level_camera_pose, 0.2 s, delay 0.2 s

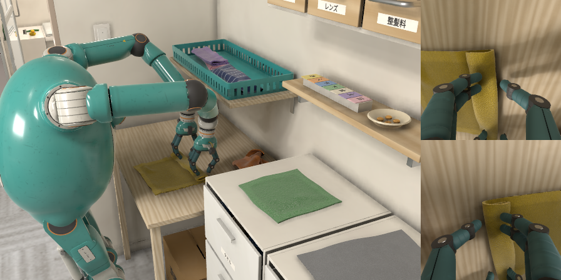R -50 834 1467, -12 99 -2, -92 -12 -38, 32, tips 0 -25 145, 12 24 146, -12 23 147. L -124 835 1603, -10 99 -8, 91 12 39, 32, tips 0 25 145, 12 -24 146, -12 -24 147. Base. Camera 868, -1 43 90, 100 3 0
R488709617488599498408488462032t500500500i500500500m500500500 L469709651490599492591512539032t500500500i500500500m500500500 B500500500

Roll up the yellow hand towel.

R487711617484599496409484462032 L469711651487599490591516539032m500501500
